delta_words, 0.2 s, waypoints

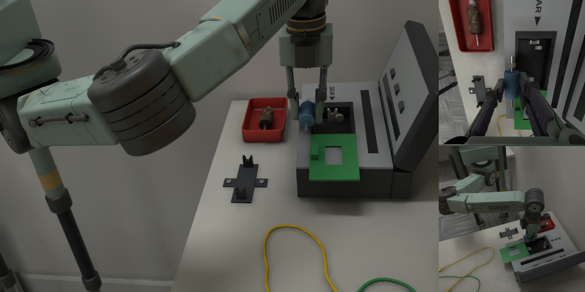R 103 435 773, -1 100 0, 98 1 -18, 26. Camera 544, -7 54 84, 99 12 0

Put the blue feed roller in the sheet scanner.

R right 36 down 2 away 16 tipright 1 close 26
